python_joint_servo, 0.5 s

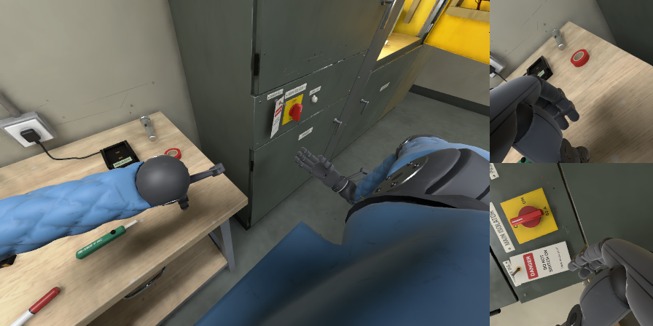R joints 19 72 -94 66 -101 -98 -24, 325 -560 39, 52 46 72, 85 -23 -47, 86, tips 17 -4 124, 28 98 125, 6 99 125, -17 98 121. L joints 86 0 -93 106 -135 98 -79, 417 -97 110, 0 0 -100, -100 5 0, 34, tips 17 -21 123, 26 -72 125, 6 -72 125, -15 -73 121. Torso joints 392. Camera 108 -55 516, 52 -45 -72, -65 -76 0
right.servo_j([0.327, 1.252, -1.645, 1.147, -1.764, -1.709, -0.420])
right.gripper.move(0.086)
right.move_thumb(0.017, -0.004, 0.124)
right.move_index(0.028, 0.098, 0.125)
right.move_middle(0.006, 0.099, 0.125)
right.move_ring(-0.017, 0.098, 0.121)
left.servo_j([1.507, 0.000, -1.619, 1.854, -2.351, 1.704, -1.378])
left.gripper.move(0.034)
left.move_thumb(0.017, -0.021, 0.123)
left.move_index(0.026, -0.072, 0.125)
left.move_middle(0.006, -0.072, 0.125)
left.move_ring(-0.015, -0.073, 0.121)
torso.move(0.392)

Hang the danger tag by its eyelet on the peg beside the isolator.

right.servo_j([0.322, 1.253, -1.646, 1.149, -1.765, -1.717, -0.422])
right.gripper.move(0.096)
right.move_thumb(0.017, -0.013, 0.122)
right.move_index(0.030, 0.106, 0.124)
right.move_middle(0.006, 0.107, 0.125)
right.move_ring(-0.018, 0.107, 0.121)
left.gripper.move(0.035)
left.move_ring(-0.015, -0.072, 0.121)
